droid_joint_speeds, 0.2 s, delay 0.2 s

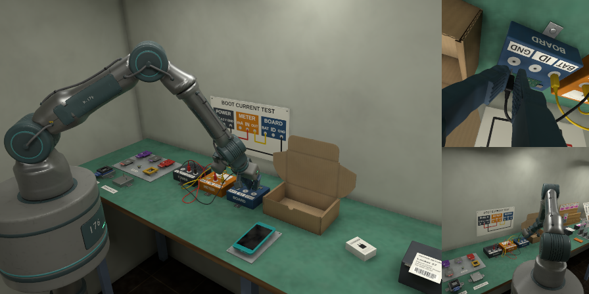R joints -16 56 93 75 26 -114, 652 289 945, 22 51 -83, -89 45 4, 10. Torso joints 334. Base. Camera 710 -890 1606, -13 91 -39, 99 11 -6

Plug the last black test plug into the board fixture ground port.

[0.01, 0.04, 0.02, 0.16, 0.02, -0.17, 1.00, 0.000, 0.000, 0.000, 0.00]
